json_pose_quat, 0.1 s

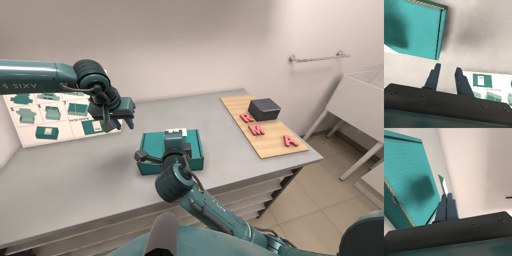R 472 -12 1013, 96 -5 -29, 29 -1 96, 0. L 534 158 1027, 33 -1 -94, 6 100 1, 32. Base. Head -9 41. Camera 112 -13 1359, 74 -11 -66, -15 -99 0
{"right": {"position": [0.472, -0.012, 1.013], "rotation": [0.435, 0.582, 0.553, 0.408], "gripper": 0.000}, "left": {"position": [0.534, 0.158, 1.027], "rotation": [0.166, 0.028, 0.986, 0.000], "gripper": 0.032}, "base": [0.000, 0.000, 0.000], "head": [-0.151, 0.720]}

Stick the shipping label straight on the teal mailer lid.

{"right": {"position": [0.466, -0.002, 1.011], "rotation": [0.429, 0.581, 0.558, 0.409]}, "left": {"position": [0.539, 0.160, 1.027], "rotation": [0.167, 0.028, 0.986, 0.000]}}
